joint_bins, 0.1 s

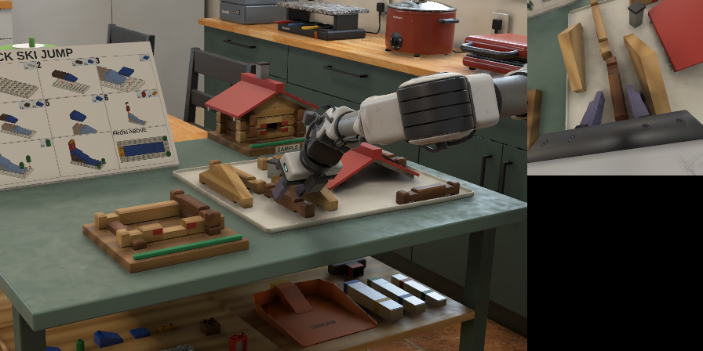R joints -89 93 109 126 125 32 -37, 722 124 39, 67 -23 -70, -32 -95 0, 40. Torso joints 637. Base. Camera -302 1371 545, 63 -72 -28, -75 -66 2

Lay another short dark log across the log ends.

128 127 129 128 129 128 128 92 128 128 128 128
